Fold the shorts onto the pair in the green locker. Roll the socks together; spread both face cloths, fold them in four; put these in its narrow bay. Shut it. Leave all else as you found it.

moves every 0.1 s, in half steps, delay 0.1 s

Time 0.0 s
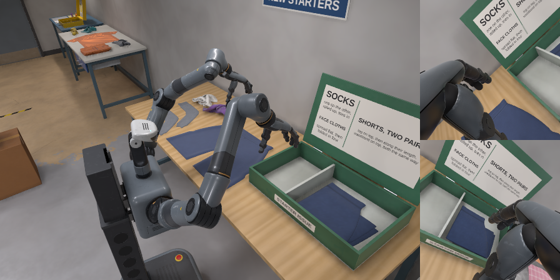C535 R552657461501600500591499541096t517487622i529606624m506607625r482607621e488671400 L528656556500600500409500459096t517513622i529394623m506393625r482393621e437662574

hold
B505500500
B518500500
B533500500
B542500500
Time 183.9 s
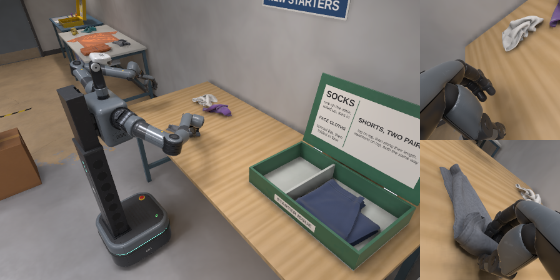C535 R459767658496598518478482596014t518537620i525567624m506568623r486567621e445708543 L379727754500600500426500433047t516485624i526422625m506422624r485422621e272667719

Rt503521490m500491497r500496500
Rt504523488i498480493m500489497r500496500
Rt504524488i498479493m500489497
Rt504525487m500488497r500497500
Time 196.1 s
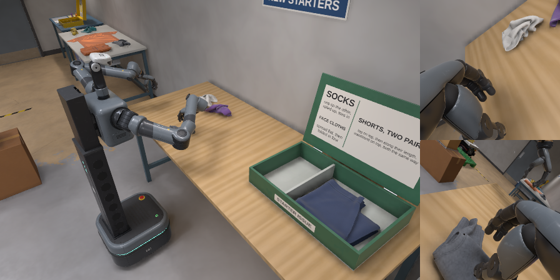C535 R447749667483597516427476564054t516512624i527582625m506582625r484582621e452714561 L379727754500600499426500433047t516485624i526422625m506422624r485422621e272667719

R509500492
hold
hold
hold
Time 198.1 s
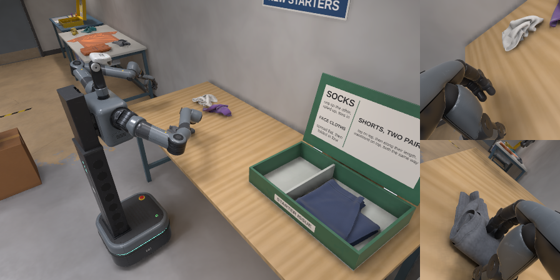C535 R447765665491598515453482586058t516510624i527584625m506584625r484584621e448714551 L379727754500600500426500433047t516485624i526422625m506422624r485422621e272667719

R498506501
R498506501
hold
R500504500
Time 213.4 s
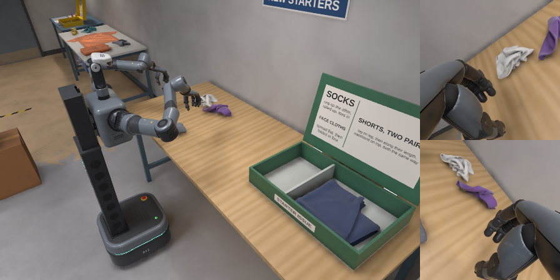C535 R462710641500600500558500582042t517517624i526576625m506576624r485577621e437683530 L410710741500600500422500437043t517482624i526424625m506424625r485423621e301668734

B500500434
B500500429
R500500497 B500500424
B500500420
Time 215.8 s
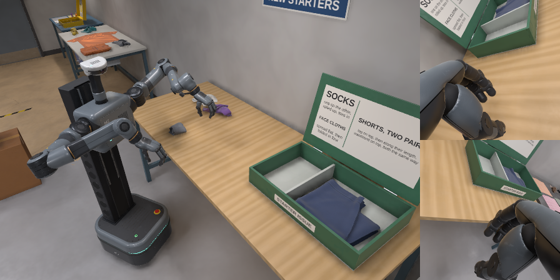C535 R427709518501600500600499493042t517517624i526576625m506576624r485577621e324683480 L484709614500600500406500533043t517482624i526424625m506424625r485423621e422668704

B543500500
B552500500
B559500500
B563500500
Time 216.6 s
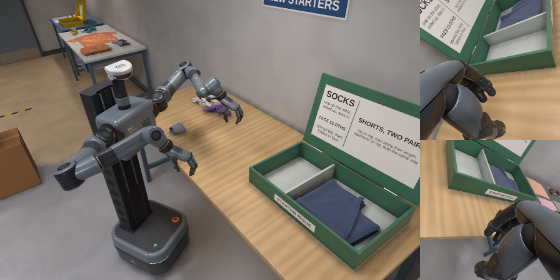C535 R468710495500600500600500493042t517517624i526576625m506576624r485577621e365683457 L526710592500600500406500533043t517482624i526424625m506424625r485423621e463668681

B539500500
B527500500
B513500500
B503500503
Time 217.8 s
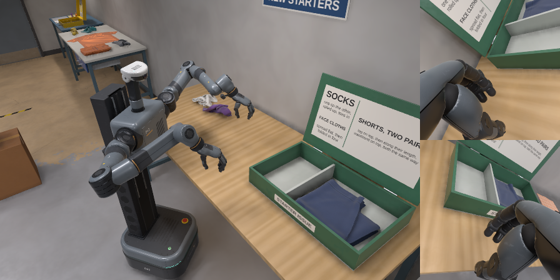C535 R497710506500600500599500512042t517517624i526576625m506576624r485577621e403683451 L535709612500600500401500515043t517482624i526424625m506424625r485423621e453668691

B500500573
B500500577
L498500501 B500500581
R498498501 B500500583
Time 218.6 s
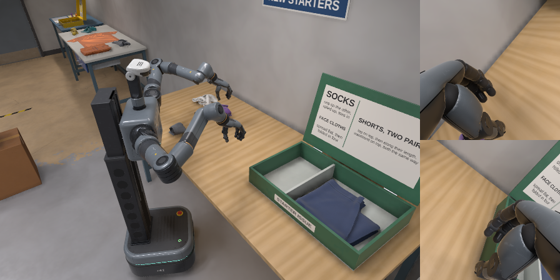C535 R519710563500600500584500555042t517517624i526576625m506576624r485577621e461683472 L506710675500600500405500469043t517482624i526424625m506424625r485423621e396668708

B500500576
B500500571
B500500565
B500500558
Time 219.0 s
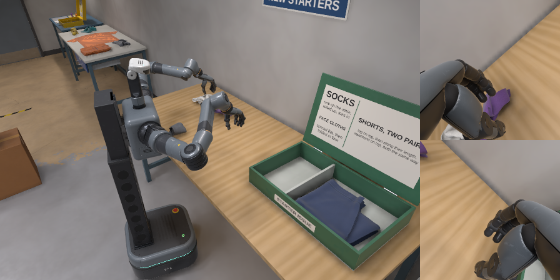C535 R520710592500600500569500572042t517517624i526576625m506576624r485577621e483683490 L482710698500600500414500449043t517482624i526424625m506424625r485423621e369668706

R500500497 B500500551
L502500499 B500500543
R500500497 B500500534
L502500499 B500500524
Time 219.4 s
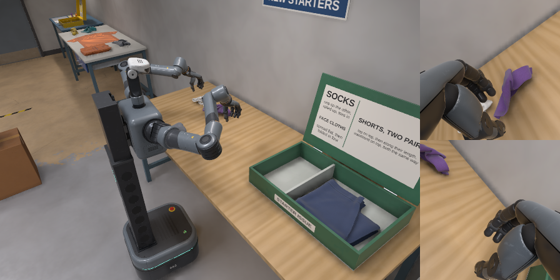C535 R517710611500600500558500581042t517517624i526576625m506576624r485577621e494683503 L465710711500600500423500437043t517482624i526424625m506424625r485423621e353668703

B500500515
R502500496 L503498497
hold
hold
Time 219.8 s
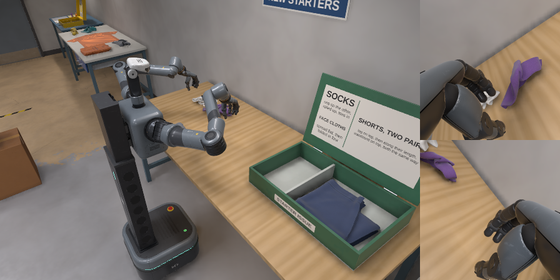C535 R516710615500600500555500583042t517517624i526576625m506576624r485577621e496683506 L460710713500600500425500434043t517482624i526424625m506424625r485423621e350668702

hold
R498500501
hold
hold
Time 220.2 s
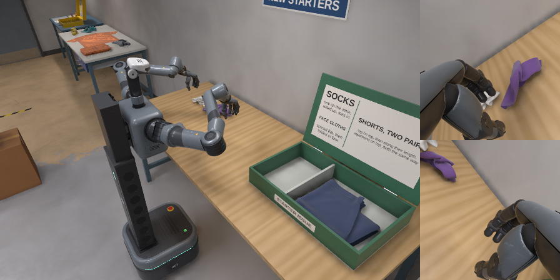C535 R516710615500600500555500583042t517517624i526576625m506576624r485577621e496683506 L460710713500600500425500434043t517482624i526424625m506424625r485423621e350668702

hold
L506508513500494500500
L512516529500486500500t500501500
L516528544500478500500
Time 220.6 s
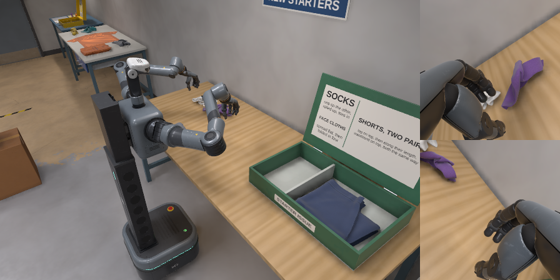C535 R516710615500600500555500583042t517517624i526576625m506576624r485577621e496683506 L462711716500600500428500430043t517482624i526424625m506424625r485423621e352669703

L520538551500474500500i500499500m500499500r500499500
L521546550500472500500
L520548549502472499500t500501500
L517550545502472499500i500499500
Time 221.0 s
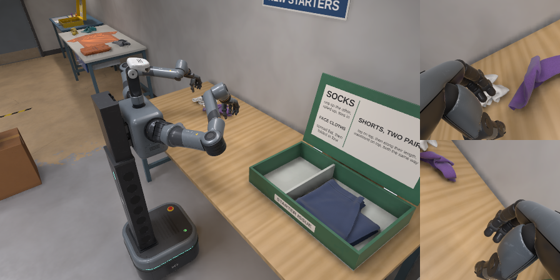C535 R516710615500600500555500583042t517517624i526576625m506576624r485577621e496683506 L466720727500600500444500417044t517483624i526423625m506423625r485423621e359672707

L519552544502472499500t500502500m500499500r500499500
L519556541500470500500
L518560537500472500500i500499500r500499500
L517562535502474499500
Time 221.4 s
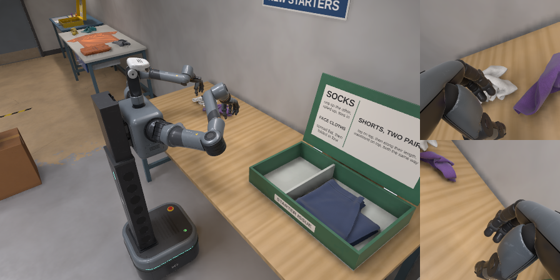C535 R516710615500600500555500583042t517517624i526576625m506576624r485577621e496683506 L470732736500600499462499407047t517485624i526422625m506422625r485422621e368678710

L516566534502476499500
L517568530502478499500e541528508
L515572527501482502500e536526506
L511556519500488500500
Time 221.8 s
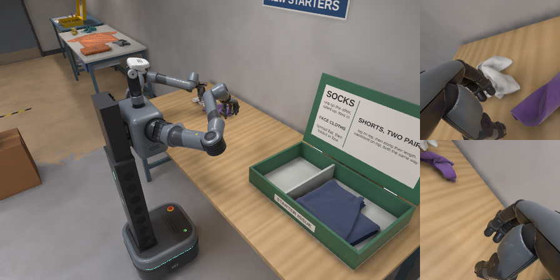C535 R516710615500600500555500583042t517517624i526576625m506576624r485577621e496683506 L474747742500600500478500402047t517485624i526422625m506422625r485422621e377684712

L506538510502492499500
L502522506502496499500
L501514504
L501508502500498500500
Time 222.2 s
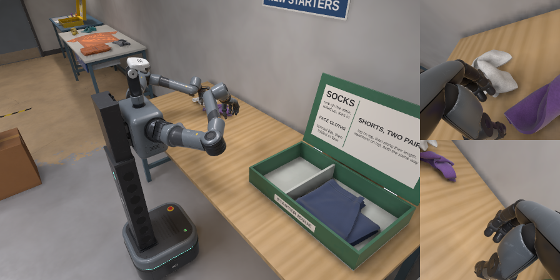C535 R516710615500600500555500583042t517517624i526576625m506576624r485577621e496683506 L474753744500600500482500402047t517485624i526422625m506422625r485422621e379687712

hold
hold
hold
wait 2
L502512499
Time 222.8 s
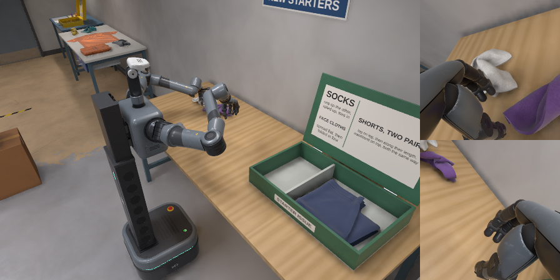C535 R516710615500600500555500583042t517517624i526576625m506576624r485577621e496683506 L475753744500600500483500402047t517485624i526422625m506422625r485422621e380688713

L503524500
L501532502
L501534502
L503536500500502500500
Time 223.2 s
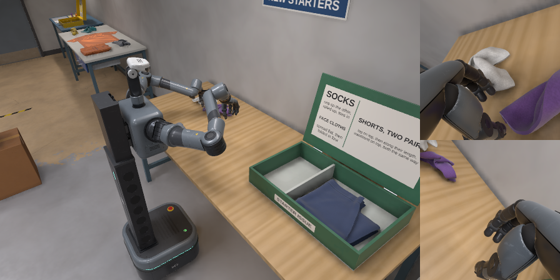C535 R516710615500600500555500583042t517517624i526576625m506576624r485577621e496683506 L475758744500600500483500401047t517485624i526422625m506422625r485422621e381690713

L503534500
L503528500
L502522499
L500514500
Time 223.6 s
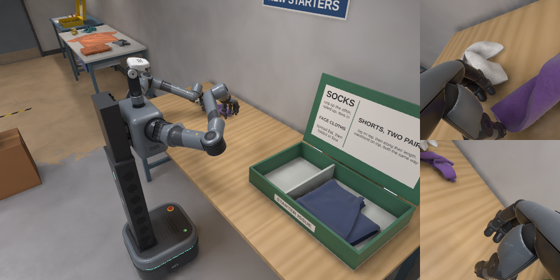C535 R516710615500600500555500583042t517517624i526576625m506576624r485577621e496683506 L476765744500600500482500402047t517485624i526422625m506422625r485422621e382693713

L498510501
hold
L500502500
hold
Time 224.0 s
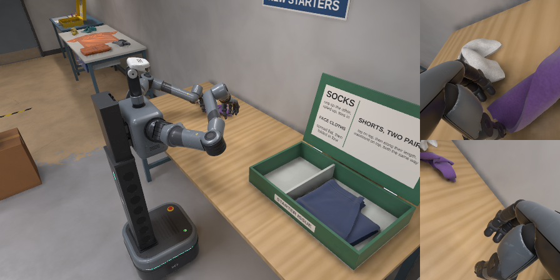C535 R516710615500600500555500583042t517517624i526576625m506576624r485577621e496683506 L476767745500600500482500402047t517485624i526422625m506422625r485422621e383694713

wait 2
L500502500
hold
L500504500
L500504500
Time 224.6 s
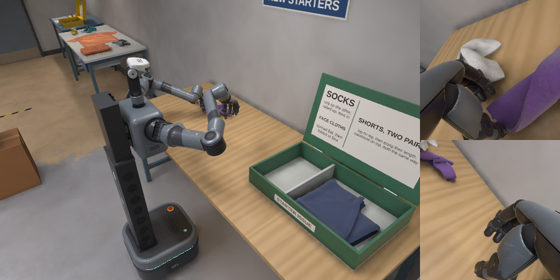C535 R516710615500600500555500583042t517517624i526576625m506576624r485577621e496683506 L476768745500600500482500402047t517485624i526422625m506422625r485422621e383694713

L500504500
L502504499
L502504499
L500504500
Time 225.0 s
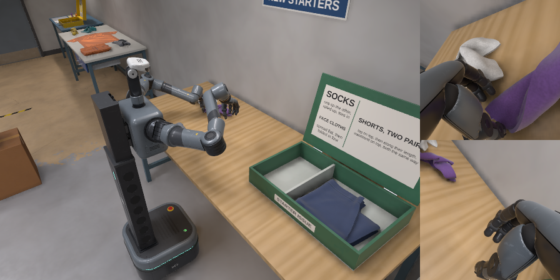C535 R516710615500600500555500583042t517517624i526576625m506576624r485577621e496683506 L476769744500600500482500402047t517485624i526422625m506422625r485422621e383695712

L500504500
L500504500t500497500i500502500m500503500r500503500
L500504500t500495499m500501500r501506500
Lt501487498i500506499m500503499
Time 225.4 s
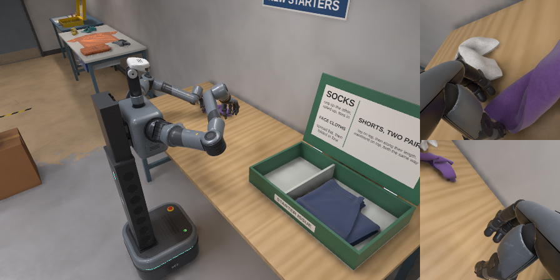C535 R516710615500600500555500583042t517517624i526576625m506576624r485577621e496683506 L476769744500600500482500402044t517483624i526423625m506424625r485424621e383695712

L498504501t500497500i500501500m500501500r500502500
Lt501492499i500505500m500504500r500503500
Lt501483496i499511499m500507499r500504500
Lt503471490i499518496m500511497r500504500
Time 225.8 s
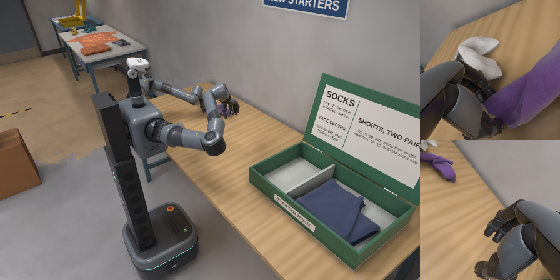C535 R516710615500600500555500583042t517517624i526576625m506576624r485577621e496683506 L476769744500600500482500402027t518472622i526430624m506428624r485429621e383695712

Lt503468487i498520494m500513496r500505500
L500502500t502481493i499514496m500510498r501506500
Lt501493498i499509498m500505500r501506500
L500502500t500499501i500506499m500503501r500505500
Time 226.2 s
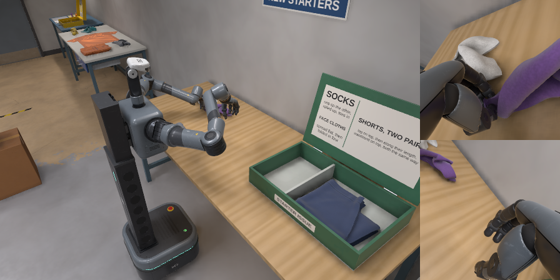C535 R516710615500600500555500583042t517517624i526576625m506576624r485577621e496683506 L476770745500600500482500402002t519456618i525438623m506437623r486436621e383695712

L500504500t499502502i500505500r500505500
Lt499504503i500503500
Lt499504502i500502500m500501500r500503500
L499506498t499503502i500501500r500502500
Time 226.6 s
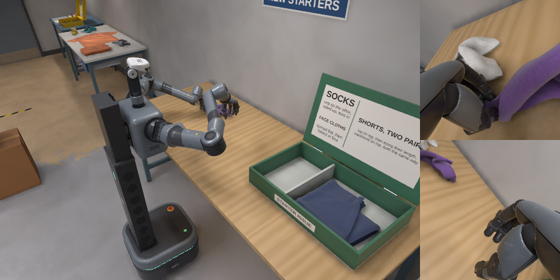C535 R516710615500600500555500583042t517517624i526576625m506576624r485577621e496683506 L476769745500600500482500402006t518461621i525439624m506439623r486441621e383695712

Lt500504501i500500501m500500501r500499500
Lt500507501i500498500m500498501r500496500
Lt500509502i500496501m500496501r499494500
L500506500t499508501r500495500
Lt499508502i500496501
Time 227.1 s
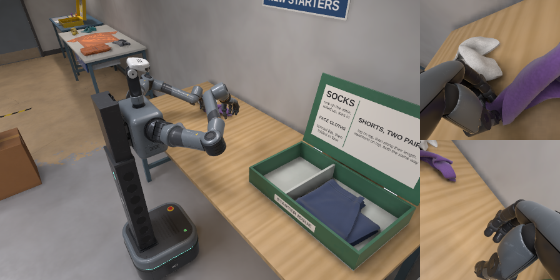C535 R516710615500600500555500583042t517517624i526576625m506576624r485577621e496683506 L476769745500600500482500402013t517466623i525438624m506436624r486437621e383695712

Lt499502501i500500501m500503500r500502500
Lt500496499i500502499m500502499r501506500
L499506498t501487497i499507498m500504499
Lt502482494i499511496m500504498r500504500
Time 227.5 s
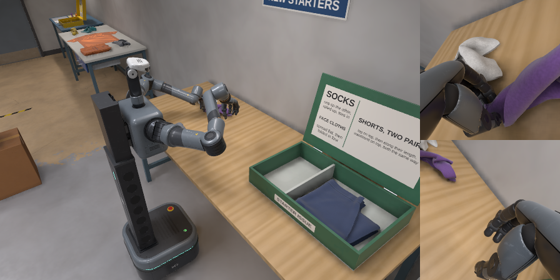C535 R516710615500600500555500583042t517517624i526576625m506576624r485577621e496683506 L476769744500600500482500402014t517468623i525438624m506437624r486439621e383695712

L498504501t502481494i499510497m500505499r500502500
Lt504474488i499516494m500507497r500502500
Lt504470484i498518492m500509496
L500504500t505469482i498520491m500510496r500502500
Lt505468482i498521491
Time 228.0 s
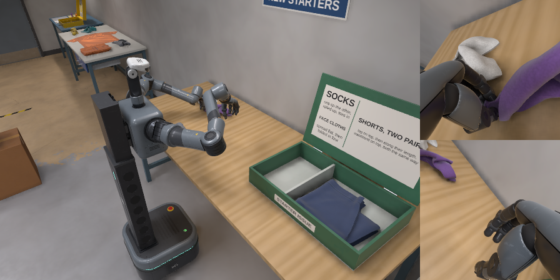C535 R516710615500600500555500583042t517517624i526576625m506576624r485577621e496683506 L476770744500600500482500402002t517459621i525441624m506441623r487444621e383695712

hold
Lt505468482i498522491m500510496r500502500
Lt505467481i498523490
Lm500511495
Li498523490r500501500
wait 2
L500490500
L500470500t505466481r500501500
L504442499i498524489
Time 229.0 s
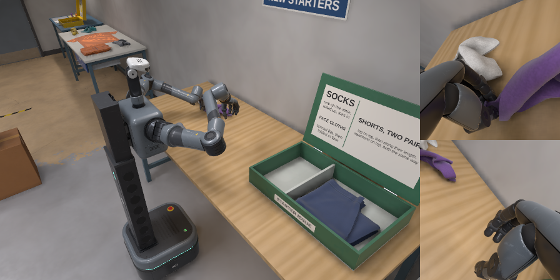C535 R516710615500600500555500583042t517517624i526576625m506576624r485577621e496683506 L476768744500600500482500402002t517459622i525441624m506442623r487446621e382694713

L506426495m500511495
L509418492498504501500
L514420491498508501500
L518422490500508500500
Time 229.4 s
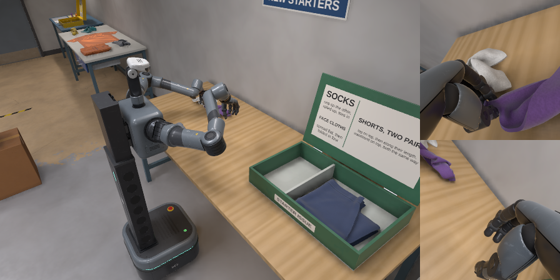C535 R516710615500600500555500583042t517517624i526576625m506576624r485577621e496683506 L477752743500600500480500402002t517459622i525441624m506442624r487447621e381688713

L521424488500508500500t505466480e506470498
L523422483500508500500
L523424483498508501500
L523424481498510501500
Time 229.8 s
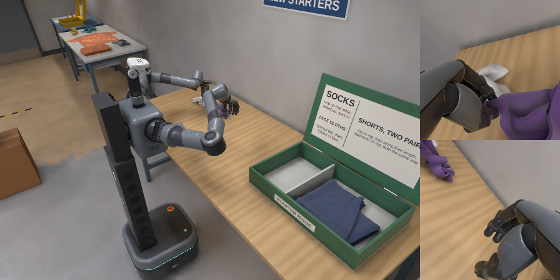C535 R516710615500600500555500583042t517517624i526576625m506576624r485577621e496683506 L482736740500600500474500403001t517459622i525441624m506442623r487447621e383683712

L523426478500510500500
L522426476500510500500
L519426476502510499500
L516424476503510497500
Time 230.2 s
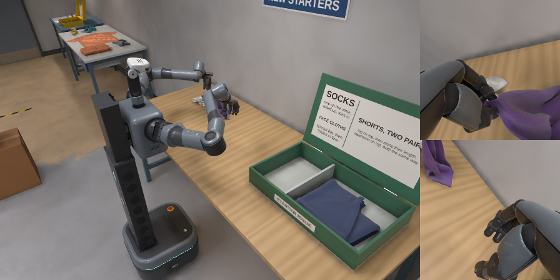C535 R516710615500600500555500583042t517517624i526576625m506576624r485577621e496683506 L486720736500600500467500405001t517459622i525441625m506442623r487447621e386679711

L514424473506512498500e503474495
L510424471506514498500e500472494
L508424469506514498500e500474494
L508426469507514496500
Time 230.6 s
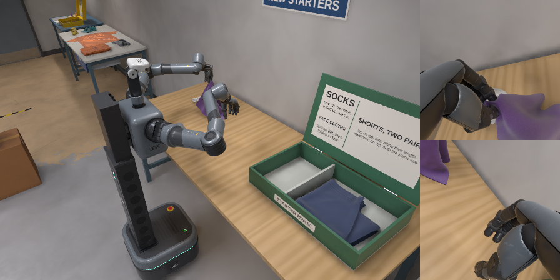C535 R516710615500600500555500583042t517517624i526576625m506576624r485577621e496683506 L489704730502600504459504409001t517459622i525441625m506442623r487447621e387674710

L508426467507514496500i498525489
L507428465505514496500
L507428462505514496500
L506432458507514496500t505466480m500511495r500501500
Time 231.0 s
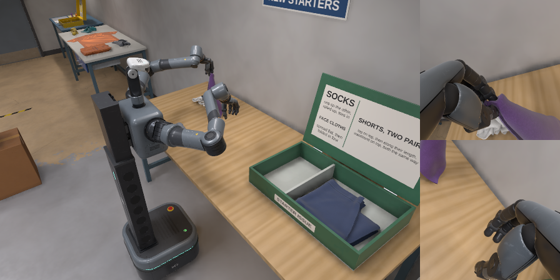C535 R516710615500600500555500583042t517517624i526576625m506576624r485577621e496683506 L491688723506600508450510414000t517459622i525441625m506443623r487447621e388669709

L508432454507514496500
L508438451507516496500e508476491
L509442445506518495500
L508446441508520494500
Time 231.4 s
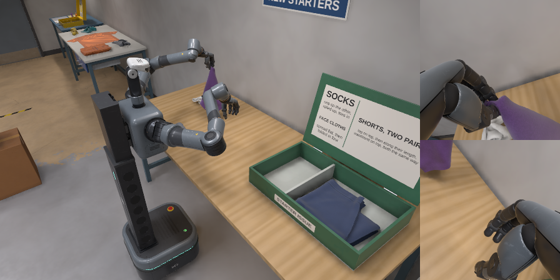C535 R516710615500600500555500583042t517517624i526576625m506576624r485577621e496683506 L493674713510599513441516421000t518459622i525441625m506443623r487448621e390665707

L507450437506522492500
L506456432506522492500t505466480
L506460430506520492500i498526488
L505464428506520492500
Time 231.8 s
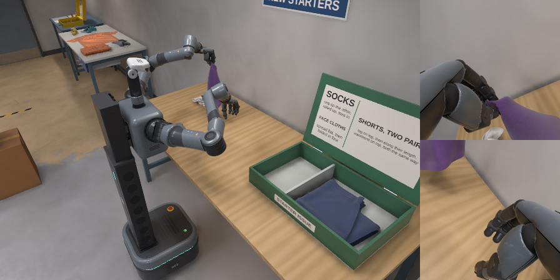C535 R516710615500600500555500583042t517517624i526576625m506576624r485577621e496683506 L494664700517597516431524432000t518458622i525440625m506443623r487448621e392662706

L504468424506520492500e506484492
L504474424505518493500e509484492
L502476428505516493500e514486491
L502484443505514496500
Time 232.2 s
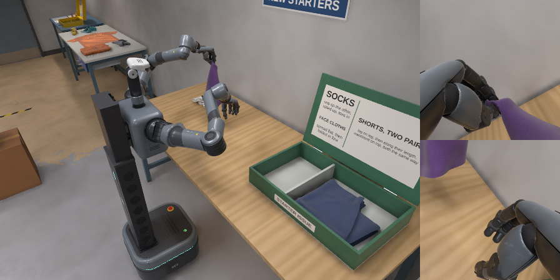C535 R516710615500600500555500583042t517517624i526576625m506576624r485577621e496683506 L495658683525595518424531443000t518458622i525440625m506443623r487448621e394659704

L500490463503510497500
L500496479
L500496487500504500500
L500498494500502500500
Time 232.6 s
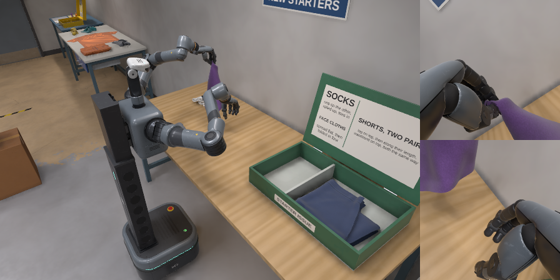C535 R516710615500600500555500583042t517517624i526576625m506576624r485577621e496683506 L496656676528594518421533448000t518458622i525440625m506443623r487448621e396658703

hold
L500500500
hold
hold
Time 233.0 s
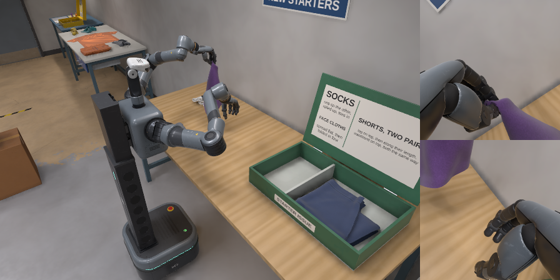C535 R516710615500600500555500583042t517517624i526576625m506576624r485577621e496683506 L496655675528594518421533449000t518458622i525440625m506443623r487448621e396658703

hold
hold
hold
hold
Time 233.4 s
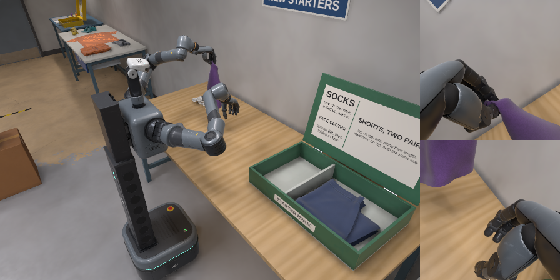C535 R516710615500600500555500583042t517517624i526576625m506576624r485577621e496683506 L496655675528594518421533449000t518458622i525440625m506443623r487448621e396658703

hold
hold
hold
hold
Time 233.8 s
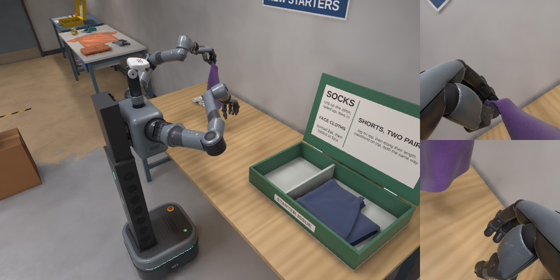C535 R516710615500600500555500583042t517517624i526576625m506576624r485577621e496683506 L496655675528594518421533449000t518458622i525440625m506443623r487448621e396658703

hold
hold
hold
hold
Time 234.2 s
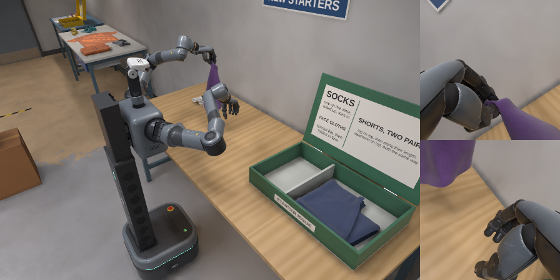C535 R516710615500600500555500583042t517517624i526576625m506576624r485577621e496683506 L496655676528594518421533449000t518458622i525440625m506443623r487448621e396658703

hold
hold
hold
hold
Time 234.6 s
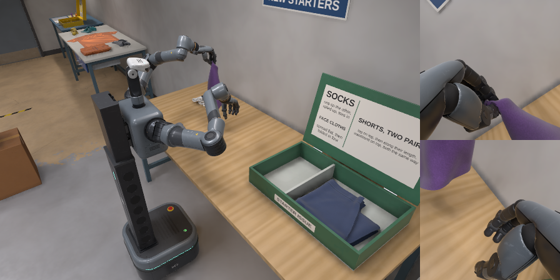C535 R516710615500600500555500583042t517517624i526576625m506576624r485577621e496683506 L496655676528594518421533449000t518458622i525440625m506443623r487448621e396658703

hold
hold
hold
hold
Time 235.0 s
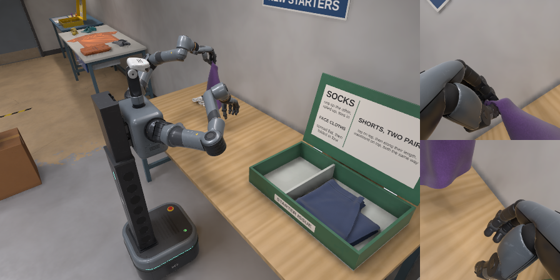C535 R516710615500600500555500583042t517517624i526576625m506576624r485577621e496683506 L496655676528594518421533449000t518458622i525440625m506443623r487448621e396658703

hold
hold
hold
hold
